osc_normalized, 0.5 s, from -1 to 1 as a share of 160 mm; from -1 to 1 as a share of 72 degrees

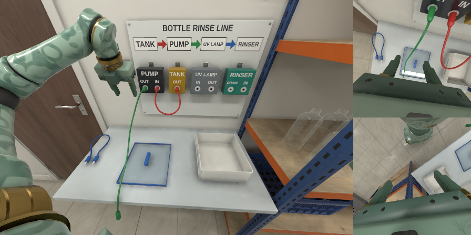R 310 -162 1273, 0 0 -100, 0 100 0, 110. L 445 433 1200, 31 18 -93, 42 -91 -3, 60. Base. Head 29 34. Camera 146 41 1389, 72 40 -57, 48 -88 0

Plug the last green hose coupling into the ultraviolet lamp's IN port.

[-0.002, 0.001, 0.001, 0.000, 0.000, 0.000, -1.00, 0.000, 0.000, 0.000, 0.000, 0.000, 0.000, -0.09, -0.546, 0.304, 0.000, 0.000, 0.000]
